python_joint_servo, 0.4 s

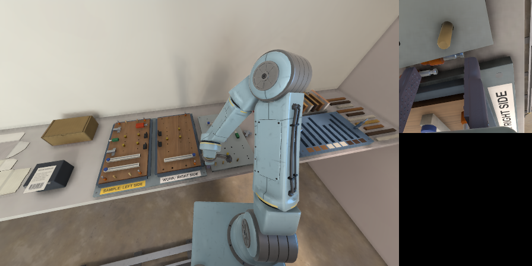R joints 0 34 33 140 -68 24 -15, 352 150 12, 0 0 -100, -99 -13 0, 47. Torso joints 487. Base. Head 2 49. Camera 17 187 655, 65 2 -76, 3 -100 0
arm.servo_j([0.006, 0.596, 0.584, 2.449, -1.183, 0.413, -0.262])
arm.gripper.move(0.047)
torso.move(0.487)
base.move(0.000, 0.000, 0.000)
head.move(0.026, 0.863)

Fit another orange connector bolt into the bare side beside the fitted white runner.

arm.servo_j([-0.048, 0.621, 0.513, 2.448, -1.237, 0.367, -0.195])
head.move(0.025, 0.862)
